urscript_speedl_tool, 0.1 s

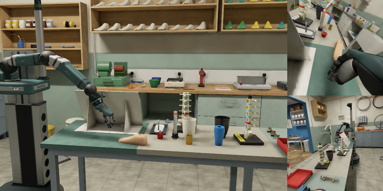R -207 466 1576, 8 97 23, 74 10 -66, 15, tips 15 29 125, 21 61 125, 4 58 125. Base. Camera 546, 0 18 98, 100 0 0

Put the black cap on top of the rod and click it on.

speedl(in_tool([-0.015, -0.080, -0.246, -0.05, 0.00, 0.09]), a=5)
rq_move(255)
set_thumb([-0.004, 0.022, -0.009])
set_index([-0.007, -0.014, 0.000])
set_middle([-0.002, -0.012, -0.009])
set_base([0.000, 0.000, 0.00])
